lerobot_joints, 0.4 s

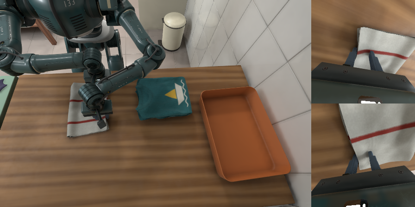R joints 85 -12 -88 81 -96 99 -94, 358 130 15, 2 -12 -99, 11 -99 12, 32. L joints 75 34 -70 89 80 -95 -121, 509 141 15, 1 -12 -99, 11 -99 12, 37. Torso joints 260. Base. Camera 751 349 665, -41 6 -91, 7 100 3
{"right_j1.pos": 85.1, "right_j2.pos": -11.9, "right_j3.pos": -87.6, "right_j4.pos": 80.7, "right_j5.pos": -95.9, "right_j6.pos": 99.4, "right_j7.pos": -93.9, "right_grip.pos": 29, "left_j1.pos": 74.5, "left_j2.pos": 33.8, "left_j3.pos": -70.1, "left_j4.pos": 89.3, "left_j5.pos": 80.4, "left_j6.pos": -95.0, "left_j7.pos": -121.4, "left_grip.pos": 33, "t1.pos": 259.9, "forward.pos": 0.0, "left.pos": 0.0, "turn_left.pos": 0.0}

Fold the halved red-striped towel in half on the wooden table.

{"right_j1.pos": 85.3, "right_j2.pos": -11.8, "right_j3.pos": -88.3, "right_j4.pos": 80.3, "right_j5.pos": -95.4, "right_j6.pos": 100.8, "right_j7.pos": -94.3, "right_grip.pos": 23, "left_j1.pos": 73.9, "left_j2.pos": 33.4, "left_j3.pos": -69.4, "left_j4.pos": 88.8, "left_j5.pos": 81.2, "left_j6.pos": -93.7, "left_j7.pos": -121.9, "left_grip.pos": 28, "t1.pos": 259.4, "forward.pos": 0.0, "left.pos": -0.1, "turn_left.pos": 0.0}
